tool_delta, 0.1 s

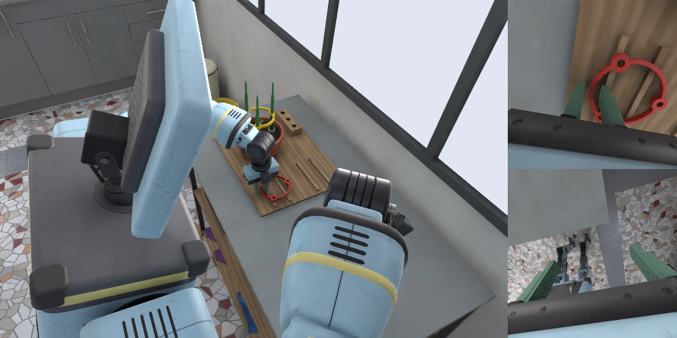R 122 551 275, 0 100 0, 42 0 -91, 110. L 14 950 815, 0 100 -1, 90 0 43, 24. Base. Camera 986, -1 72 69, 100 1 0

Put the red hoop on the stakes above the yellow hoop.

R500500500 L500500503500500500500 B500500500
